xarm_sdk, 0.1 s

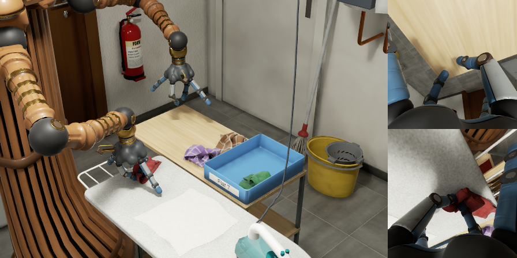R 430 -100 899, 0 10 -99, 35 93 10, 4, tips 0 2 175, 135 0 167, 1 25 175, -136 0 166. L 417 412 979, 0 0 -100, -15 -99 0, 34, tips 0 27 179, 146 0 157, 0 -27 179, -146 0 158. Base. Camera 1269 -1575 2124, -32 80 -52, 93 36 -2
right.set_servo_cartesian([430.4, -99.7, 898.5, 174.3, -1.8, 159.9])
right.set_gripper_position(18)
right.move_thumb(0.0, 1.8, 174.6)
right.move_index(135.4, 0.0, 166.5)
right.move_middle(0.9, 25.4, 175.4)
right.move_ring(-135.6, 0.0, 166.4)
left.set_servo_cartesian([416.7, 412.2, 979.1, -179.9, 0.1, -8.8])
left.set_gripper_position(148)
left.move_thumb(0.0, 26.7, 178.7)
left.move_index(146.0, 0.0, 157.5)
left.move_middle(-0.3, -26.8, 179.3)
left.move_ring(-145.7, 0.0, 157.7)
base.move(0.0, 0.0, 0.0)

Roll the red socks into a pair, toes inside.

right.set_servo_cartesian([429.7, -101.5, 895.7, 175.1, -1.8, 159.9])
right.set_gripper_position(0)
right.move_thumb(0.0, 18.3, 162.4)
right.move_index(130.1, 0.0, 170.5)
right.move_middle(-0.2, -3.1, 159.3)
right.move_ring(-130.3, 0.0, 170.3)
left.set_servo_cartesian([416.6, 412.0, 979.2, -179.8, 0.1, -8.8])
left.set_gripper_position(149)
left.move_index(146.4, 0.0, 157.4)
left.move_middle(-0.3, -26.7, 179.3)
left.move_ring(-146.0, 0.0, 157.4)
